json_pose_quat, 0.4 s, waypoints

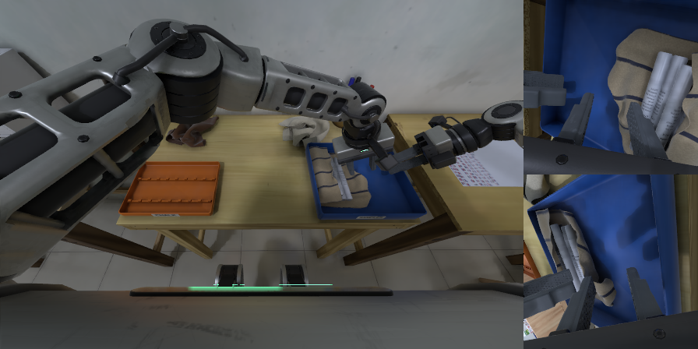R 397 -356 59, 1 67 -74, 0 -74 -67, 38. L 386 -267 69, 0 -44 -90, 0 90 -44, 40. Base. Head 0 56. Camera 111 0 446, 56 0 -83, 0 -100 0
{"right": {"position": [0.397, -0.356, 0.059], "rotation": [0.360, -0.933, 0.001, -0.003], "gripper": 0.038}, "left": {"position": [0.386, -0.267, 0.069], "rotation": [0.001, 0.000, -0.974, 0.227], "gripper": 0.040}, "base": [0.000, 0.000, 0.000], "head": [-0.001, 0.980]}

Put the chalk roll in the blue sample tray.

{"right": {"rotation": [0.359, -0.933, 0.002, -0.003]}, "left": {"position": [0.387, -0.271, 0.040], "rotation": [0.000, 0.000, -0.974, 0.228]}, "head": [-0.003, 0.978]}
